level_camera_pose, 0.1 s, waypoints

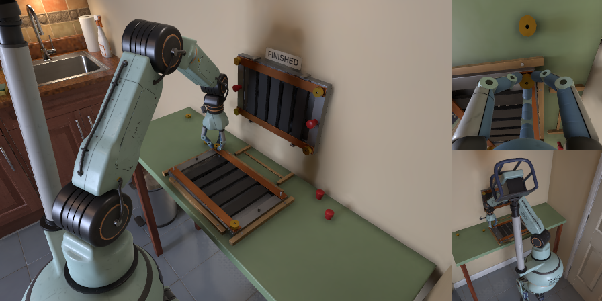R -45 632 894, 0 100 0, 100 0 4, 20, tips 0 -17 146, 16 8 146, -15 10 146. Base. Camera 677, -1 59 80, 100 2 0
R489658474500600500600500504020t500500500i500500500m500500500 B500500500

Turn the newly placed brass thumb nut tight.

R489658473500600500589500454006t500512494i482494492m515489491
